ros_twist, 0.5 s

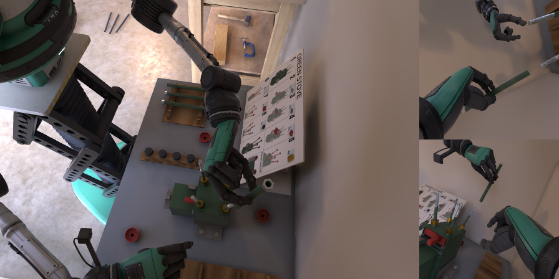R 444 -368 230, 59 49 -64, 68 14 72, 20, tips 15 23 124, 15 71 125, 7 43 74, -10 40 66, -21 39 60. L 564 -278 404, 77 -55 -33, 59 80 3, 9, tips 16 -34 124, 24 -59 125, 6 -58 126, -10 -42 56, -22 -41 51. Base. Camera 511 -445 883, -7 49 -87, 99 17 2

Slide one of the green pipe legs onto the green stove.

right_twist: {linear: {x: 0.000, y: 0.000, z: 0.000}, angular: {x: 0.00, y: 0.00, z: 0.00}}
right_gripper: {position: 0.020}
right_thumb: {thumb_x: 0.000, thumb_y: 0.000, thumb_z: 0.000}
right_index: {index_x: 0.000, index_y: 0.000, index_z: 0.000}
right_middle: {middle_x: 0.000, middle_y: 0.000, middle_z: 0.000}
right_ring: {ring_x: 0.000, ring_y: 0.000, ring_z: 0.000}
right_little: {little_x: 0.000, little_y: 0.000, little_z: 0.000}
left_twist: {linear: {x: -0.002, y: -0.006, z: -0.022}, angular: {x: 0.00, y: -0.02, z: 0.00}}
left_gripper: {position: 0.000}
left_thumb: {thumb_x: -0.003, thumb_y: 0.000, thumb_z: 0.000}
left_index: {index_x: -0.001, index_y: 0.002, index_z: -0.001}
left_middle: {middle_x: 0.000, middle_y: 0.000, middle_z: 0.000}
left_ring: {ring_x: 0.000, ring_y: -0.002, ring_z: -0.002}
left_little: {little_x: 0.000, little_y: 0.000, little_z: 0.000}
cmd_vel: {linear: {x: 0.000, y: 0.000}, angular: {z: 0.000}}
